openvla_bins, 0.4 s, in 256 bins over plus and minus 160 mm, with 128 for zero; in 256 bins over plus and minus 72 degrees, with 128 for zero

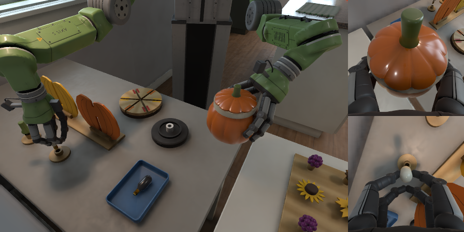R -349 65 602, 0 76 65, -5 -65 76, 19, tips 18 -17 146, 18 18 146, -18 5 142, -18 -6 142. L 163 3 535, -65 70 30, -34 -62 71, 122, tips 19 70 147, 18 -68 147, -18 -67 147, -18 68 147. Base. Camera 528, 0 -75 -66

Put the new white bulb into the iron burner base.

176 135 86 112 84 119 8 128 128 128 128 128 128 128 128 128 128 128 128 128 128 128 128 128 128 218 128 128 128 128 128 128 128 128 128 128 128 128 128 128 128
